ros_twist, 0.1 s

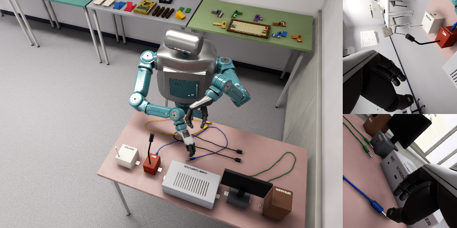R 645 89 68, 28 13 -95, 81 49 31, 28, tips 15 25 125, 21 68 126, 4 68 125. L 686 110 372, 76 7 -65, -9 100 0, 30, tips 15 -24 124, 21 -69 126, 4 -69 125. Base. Camera 1374 104 1286, -63 -10 -77, -15 99 -1

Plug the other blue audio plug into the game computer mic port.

right_twist: {linear: {x: 0.017, y: -0.012, z: -0.002}, angular: {x: 0.14, y: -0.03, z: -0.38}}
right_gripper: {position: 0.028}
right_thumb: {thumb_x: 0.000, thumb_y: 0.000, thumb_z: 0.000}
right_index: {index_x: 0.000, index_y: 0.000, index_z: 0.000}
right_middle: {middle_x: 0.000, middle_y: 0.000, middle_z: 0.000}
left_twist: {linear: {x: 0.000, y: 0.000, z: 0.000}, angular: {x: 0.00, y: 0.00, z: 0.00}}
left_gripper: {position: 0.030}
left_thumb: {thumb_x: 0.000, thumb_y: 0.000, thumb_z: 0.000}
left_index: {index_x: 0.000, index_y: 0.000, index_z: 0.000}
left_middle: {middle_x: 0.000, middle_y: 0.000, middle_z: 0.000}
cmd_vel: {linear: {x: 0.000, y: 0.000}, angular: {z: 0.00}}
